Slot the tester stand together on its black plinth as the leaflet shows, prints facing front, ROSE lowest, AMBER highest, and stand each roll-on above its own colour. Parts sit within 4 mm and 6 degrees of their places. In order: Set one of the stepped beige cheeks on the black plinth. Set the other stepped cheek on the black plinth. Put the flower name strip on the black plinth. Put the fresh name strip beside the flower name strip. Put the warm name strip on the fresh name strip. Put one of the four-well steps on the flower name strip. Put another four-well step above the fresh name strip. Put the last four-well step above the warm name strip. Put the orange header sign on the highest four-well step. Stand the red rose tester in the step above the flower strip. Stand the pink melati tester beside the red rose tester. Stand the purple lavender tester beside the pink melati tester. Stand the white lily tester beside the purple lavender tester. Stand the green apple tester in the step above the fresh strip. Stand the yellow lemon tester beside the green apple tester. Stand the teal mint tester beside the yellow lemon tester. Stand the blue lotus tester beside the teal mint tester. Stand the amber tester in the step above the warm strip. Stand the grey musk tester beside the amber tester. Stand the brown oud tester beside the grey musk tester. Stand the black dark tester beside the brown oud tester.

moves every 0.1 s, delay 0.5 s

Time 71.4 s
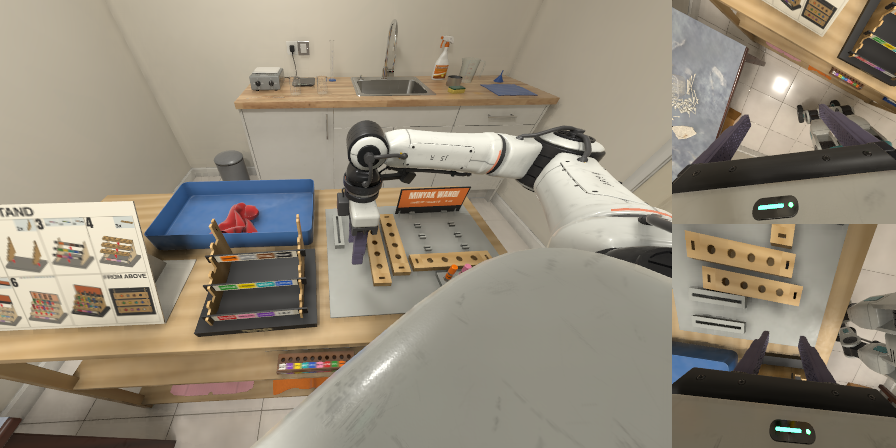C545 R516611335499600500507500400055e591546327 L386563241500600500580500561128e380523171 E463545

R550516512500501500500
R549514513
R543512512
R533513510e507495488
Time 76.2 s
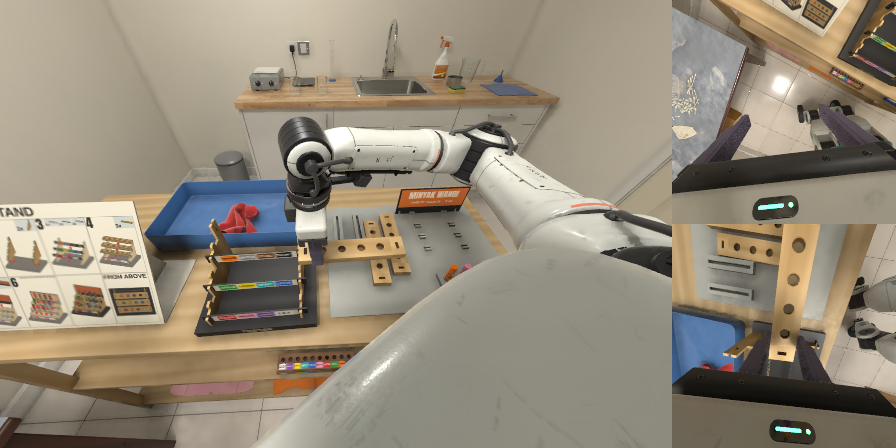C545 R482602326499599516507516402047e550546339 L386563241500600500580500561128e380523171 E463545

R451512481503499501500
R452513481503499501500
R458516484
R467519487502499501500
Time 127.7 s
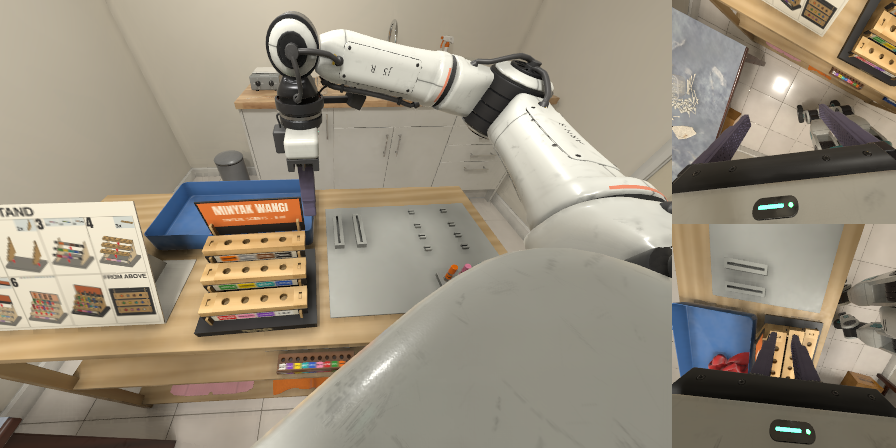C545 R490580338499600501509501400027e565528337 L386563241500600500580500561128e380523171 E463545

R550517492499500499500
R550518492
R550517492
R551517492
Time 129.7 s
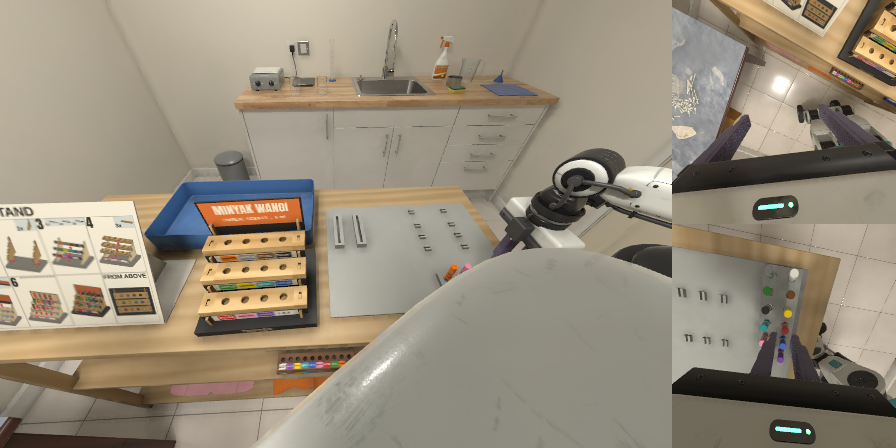C545 R593616322500600500507500400027e627537256 L386563241500600500580500561128e380523171 E463545

hold
hold
hold
R500506500
R500513500
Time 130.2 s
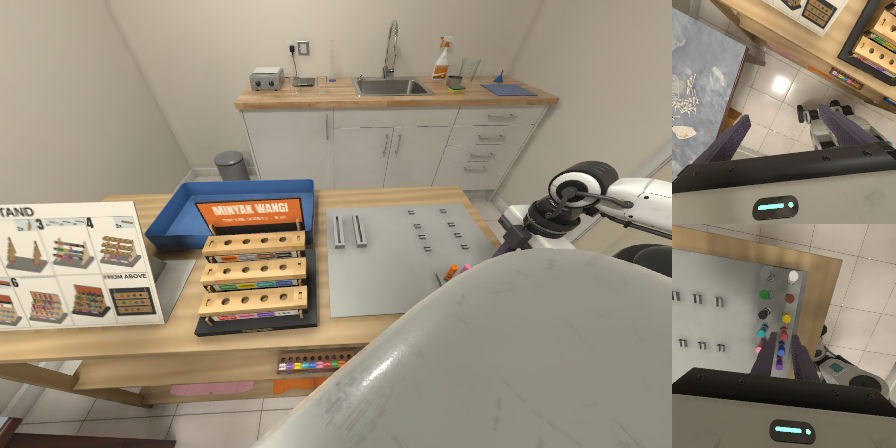C545 R594619322500600500507500400027e627537256 L386563241500600500580500561128e380523171 E463545

R500517500
R501518500
R501513500
R500507500
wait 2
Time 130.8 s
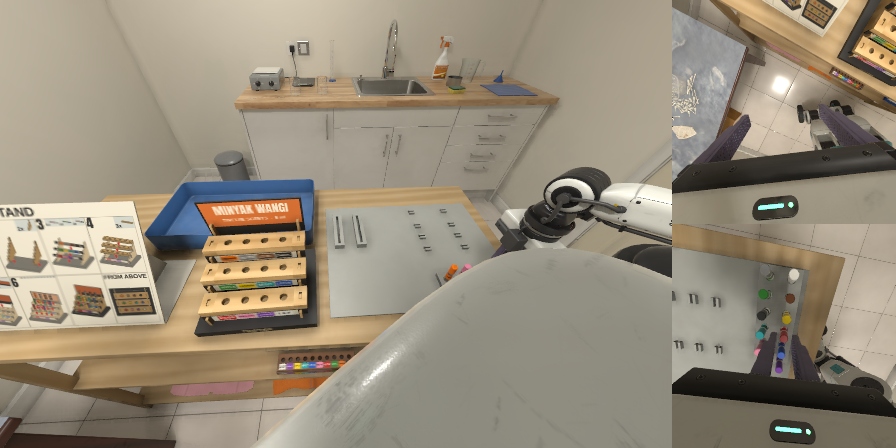C545 R594624322500600500507500400027e627537257 L386563241500600500580500561128e380523171 E463545

R500500500500500500473
Re500503498
hold
hold
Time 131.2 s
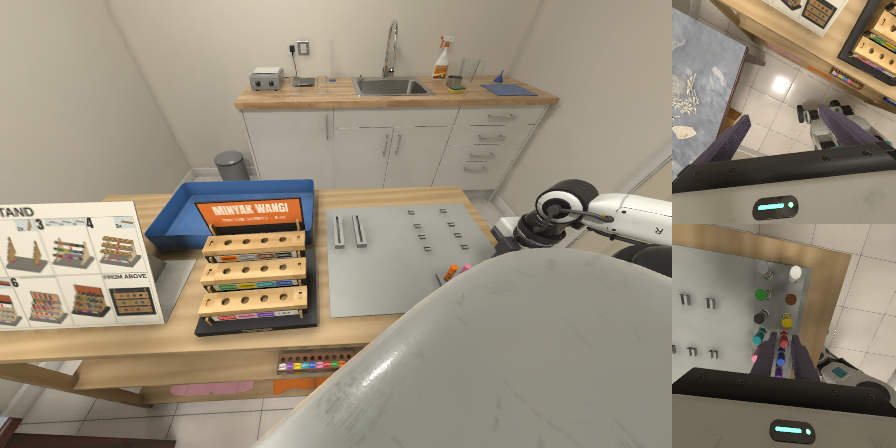C545 R594628322500600500507500400027e628538259 L386563241500600500580500561128e380523171 E463545

hold
hold
R500498500
R500490500
R500480500
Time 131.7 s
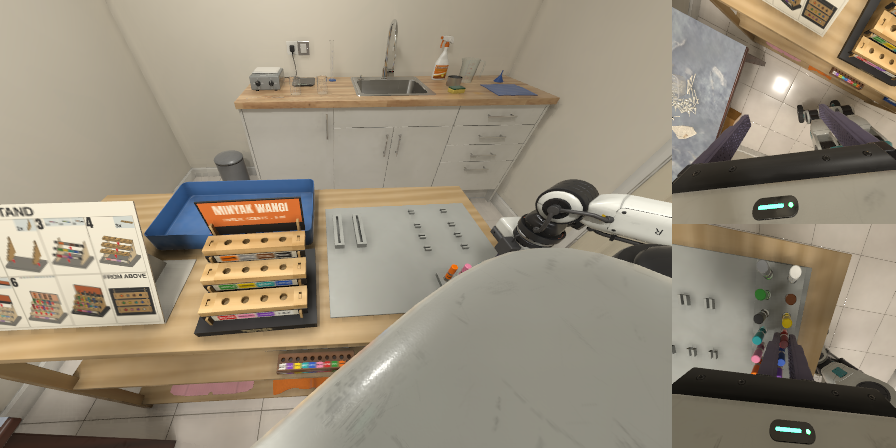C545 R594627322500600500507500400015e628538258 L386563241500600500580500561128e380523171 E463545

R500467500e500498493
R499458500e499498493 Le500499499
R494460501e500496500 Le500501500
R487467502e500496509
R475480504e501500519
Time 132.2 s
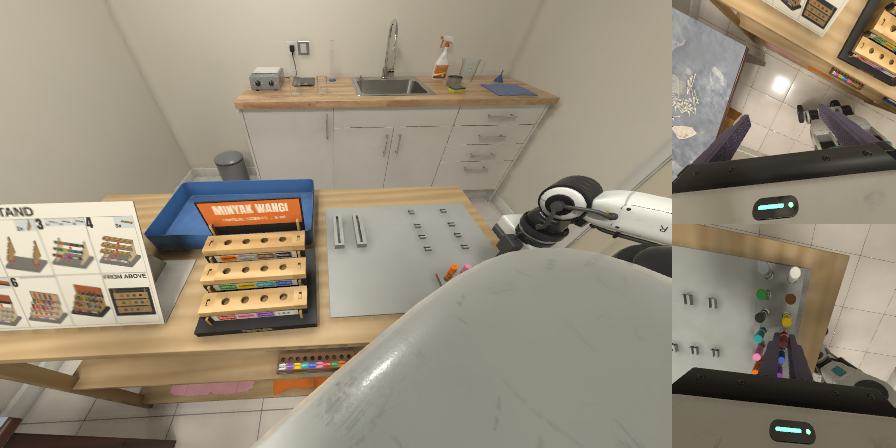C545 R594623322500600500507500400015e627537257 L386563241500600500580500561128e380523171 E463545

R463492505
R454497505
R449497504
R447496503
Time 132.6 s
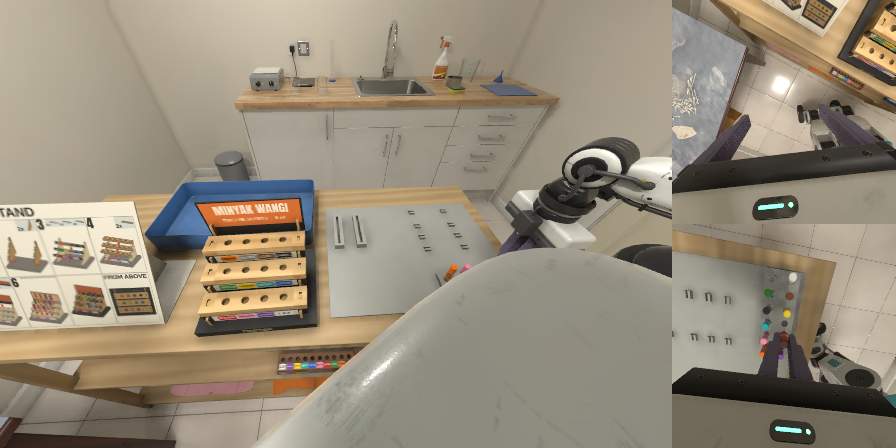C545 R591607322500600500507500400015e627536256 L386564241500600500580500561128e380523171 E463545

R447496501e488504552
R447496499
R447495499
R447496498
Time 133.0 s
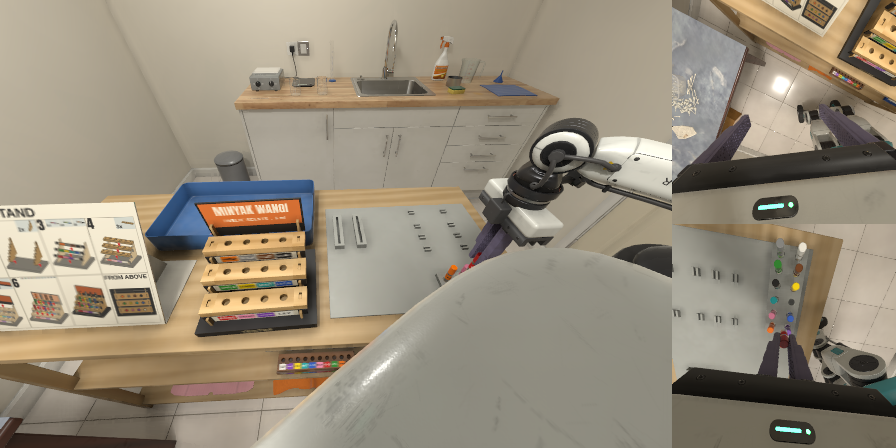C545 R572604324501600500507500400015e627536273 L386564241500600500580500561128e380523171 E463545

R447496497
R448496496
R448496496
R447496496500499501500
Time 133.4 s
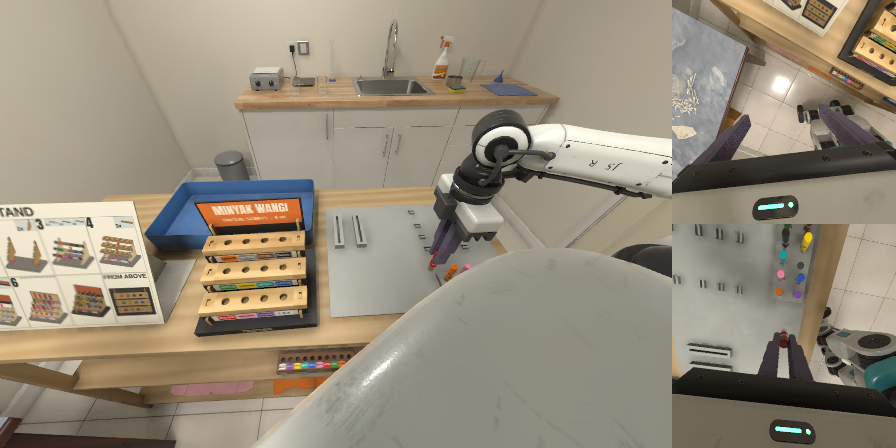C545 R549602324501600500507500400015e619537298 L386563241500600500580500561128e380523171 E463545

R447496495e448499537
R448496494e446497531
R448496493e445498525
R447497493e444497518
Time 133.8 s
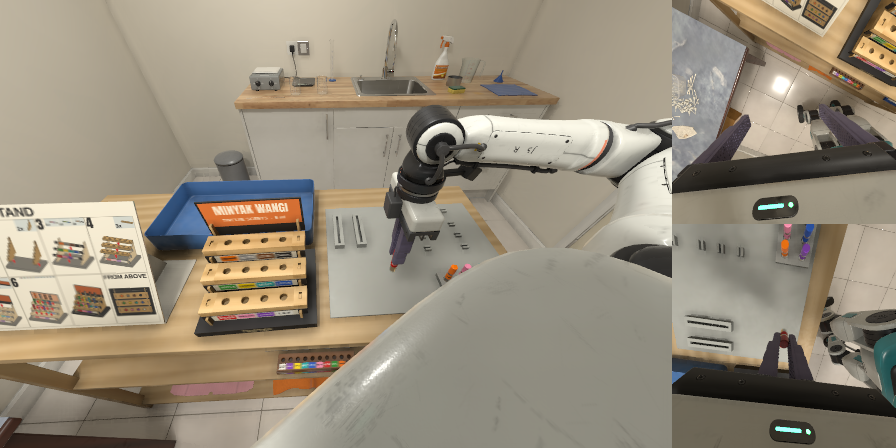C545 R526600322501600500507500400015e600538321 L386563241500600500580500561128e380523171 E463545

R447497493
R448497493
R448498493
R447499493
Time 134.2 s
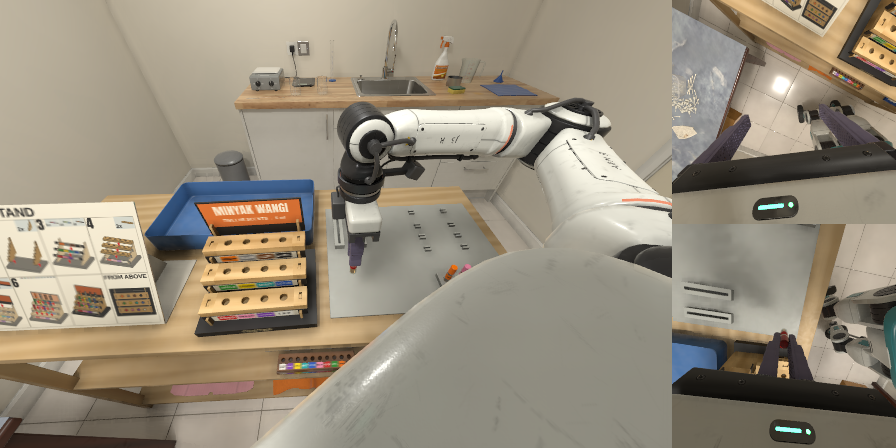C545 R503598320501600500508500400015e575538335 L386564241500600500580500561128e380523171 E463545

R447499492
R448499492
R448501492
R448506492500499501500
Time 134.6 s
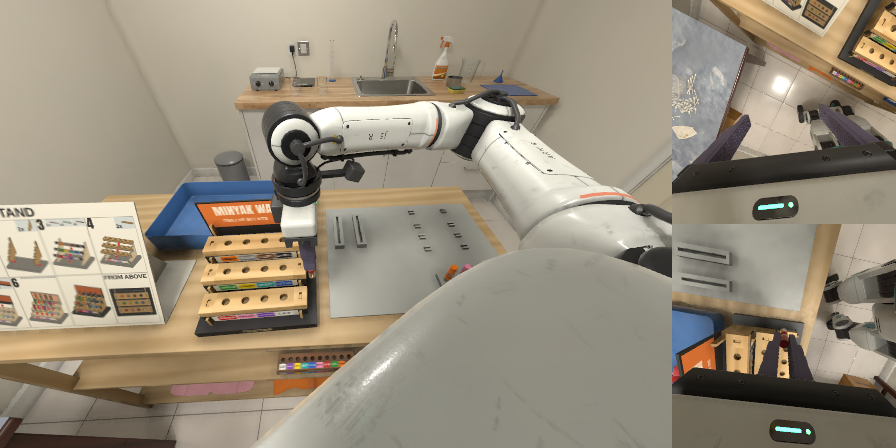C545 R479597316501600500508500400015e550537339 L386564241500600500580500561128e380523171 E463545

R450512492
R457517494
R465520495
R479521498
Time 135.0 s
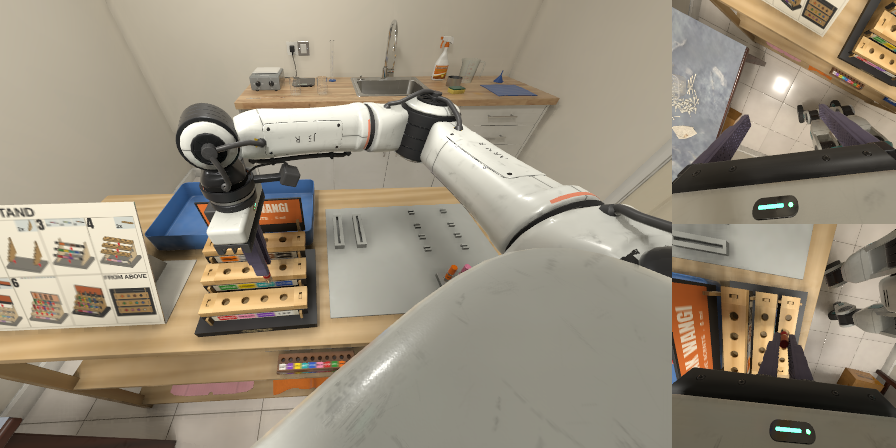C545 R456597313501600500508500400015e527537336 L386564241500600500580500561128e380523171 E463545

R492520500
R498513501
R500505501
hold
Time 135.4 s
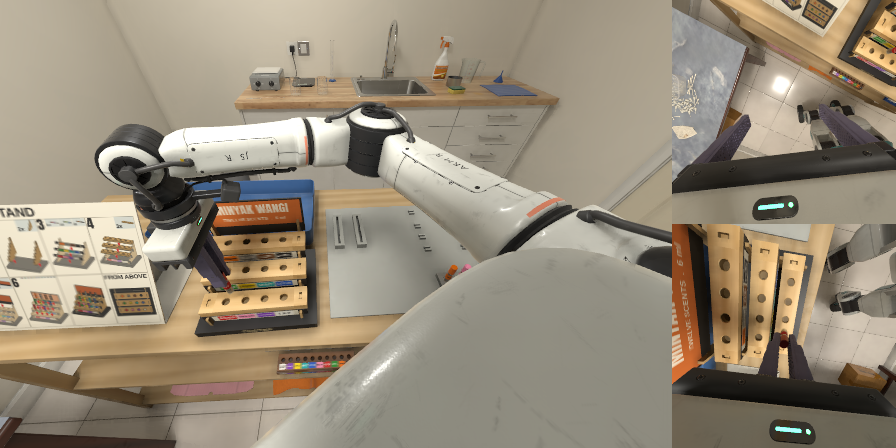C545 R437604309501600499508499400015e509539328 L386564241500600500580500561128e380523171 E463545

hold
hold
hold
hold
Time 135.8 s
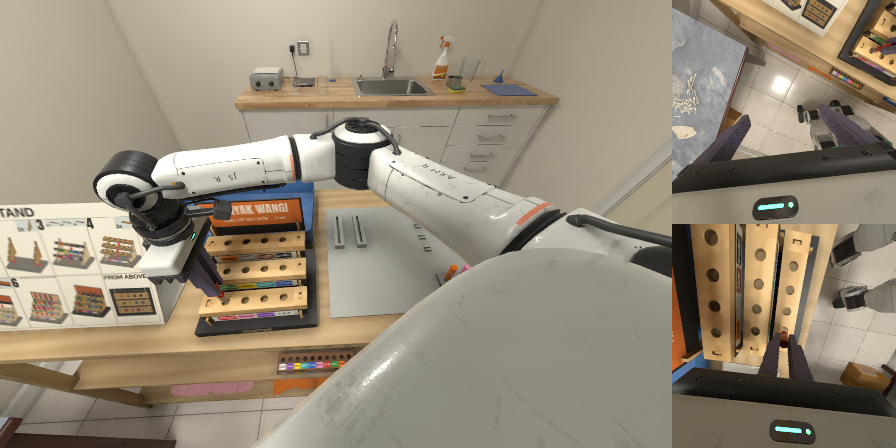C545 R435610309500600500508500400015e508542327 L386564241500600500580500561128e380523171 E463545

R500501500
R500502500
R500503500
R500505500
R500506500
R500505500
R500505500
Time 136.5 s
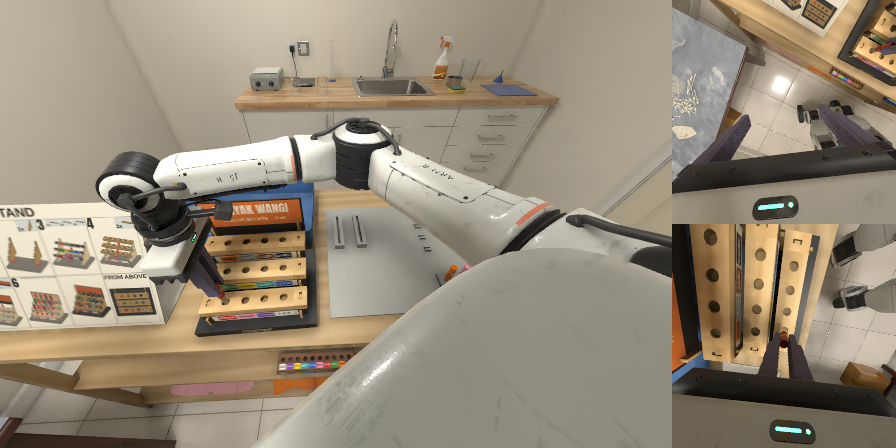C545 R435610309500600500508500400015e508543327 L386564241500600500580500561128e380523171 E463545

R500505500
R500506500
R500506500
R500504500
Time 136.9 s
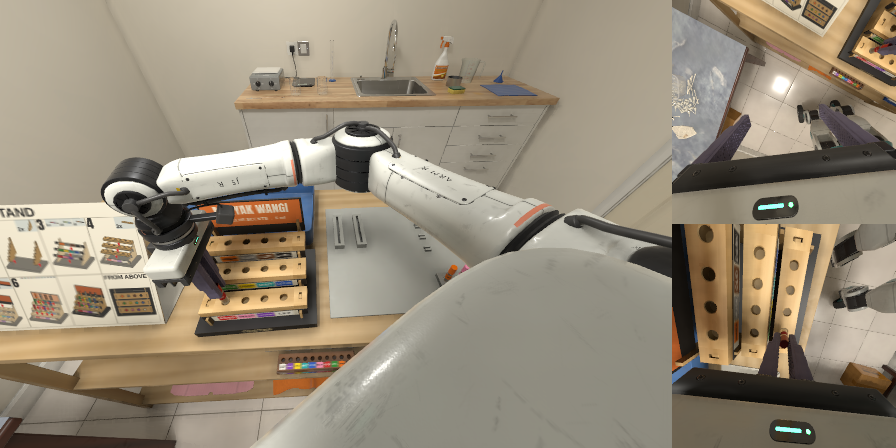C545 R435612309500600500508500400015e508544327 L386564241500600500580500561128e380523171 E463545

hold
hold
R500500500500500501510
hold
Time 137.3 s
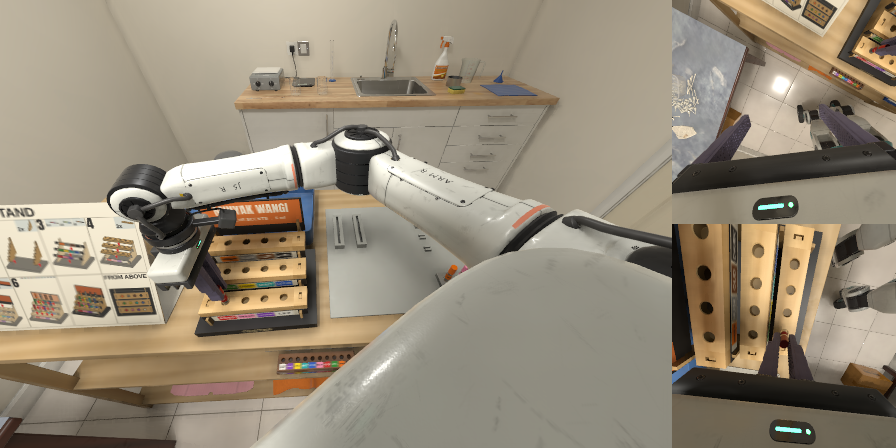C545 R435615309500600500508500400015e508545327 L386564241500600500580500561128e380523171 E463545

R500500500500500500500
hold
hold
hold
R500499500
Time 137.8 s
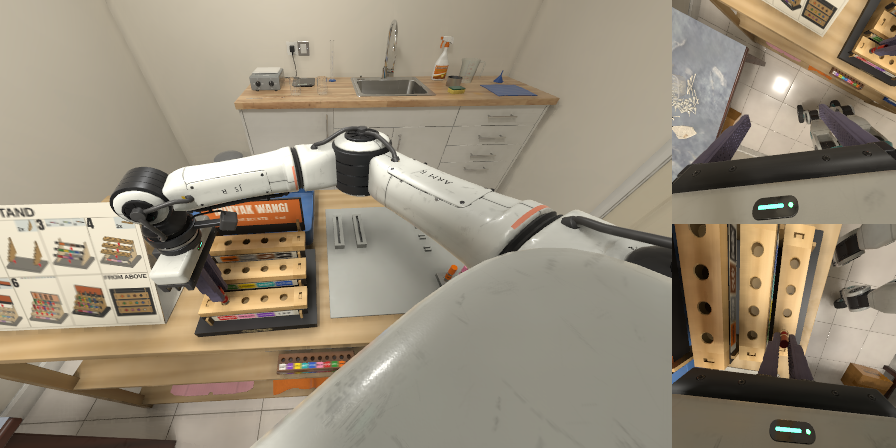C545 R435615309499600500508500400015e509545327 L386564241500600500580500561128e380523171 E463545

R500491500
R501481500
R504474501
R510474501
R524484503
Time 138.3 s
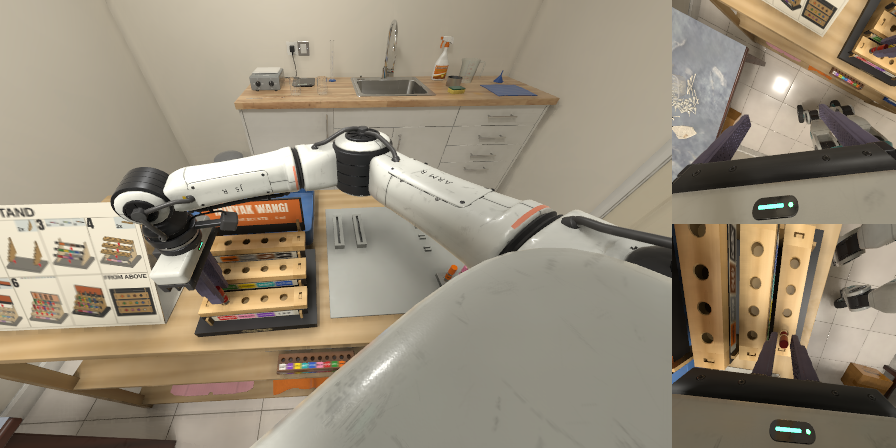C545 R435615309500600500509500400025e508545327 L386564241500600500580500561128e380523171 E463545

R538495506500500500503
R548502508
R552504508
R553504508
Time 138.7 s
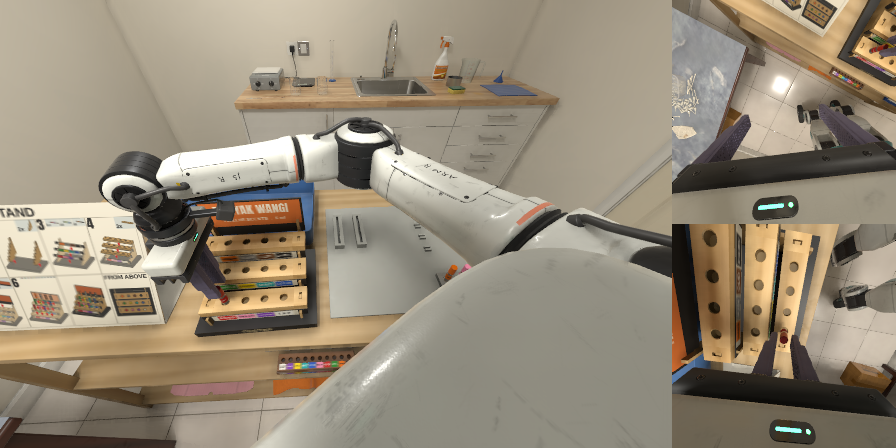C545 R437607309499600500509500400025e510540328 L386564241500600500580500561128e380523171 E463545

R554504508e551498510
R554504508
R554504508500501498500
R554504508
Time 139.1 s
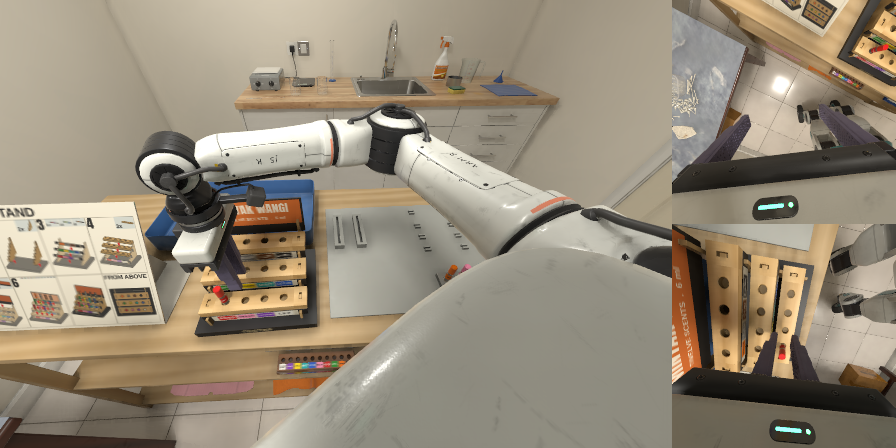C545 R454604312499600500509501400028e529540336 L386564241500600500580500561128e380523171 E463545

R554505508
R553504508
R553504508
R554504508
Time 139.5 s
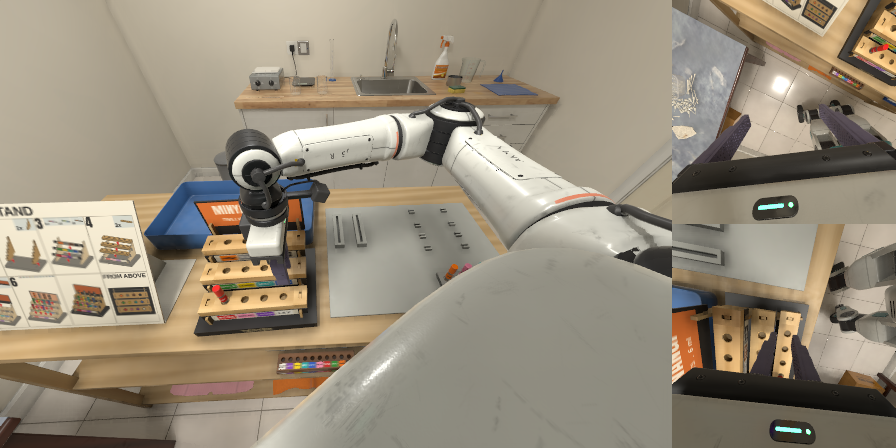C545 R477605315499600500508501400028e552539339 L386563241500600500580500561128e380523171 E463545

R554504508
R553504509
R553504509
R553504508
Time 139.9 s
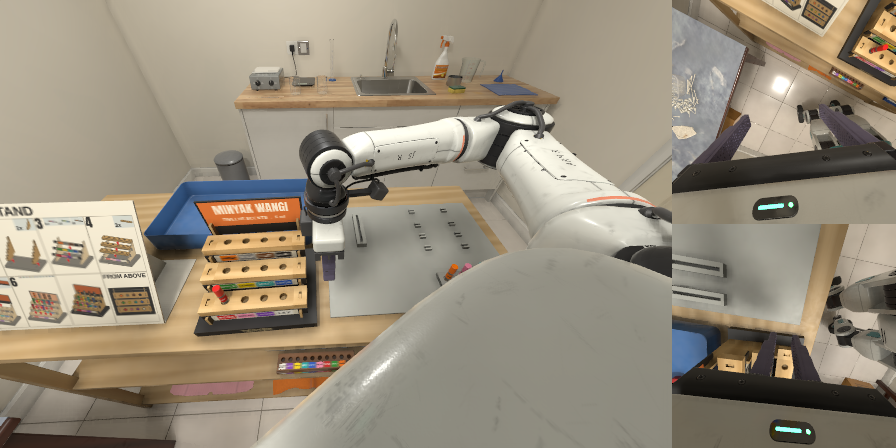C545 R500607319499600501508501400028e577540334 L386563241500600500580500561128e380523171 E463545

R553503508
R553503508
R553503508500501499500
R553504508e526496451
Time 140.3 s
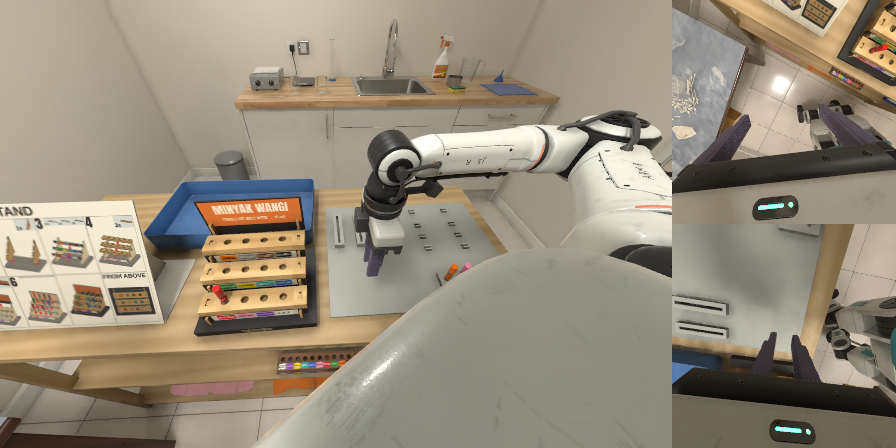C545 R524608323499600500508501400028e602539319 L386563241500600500580500561128e380523171 E463545

R553504508e520497452
R553504509e515495456
R552504508e509495464
R544505508e505496474
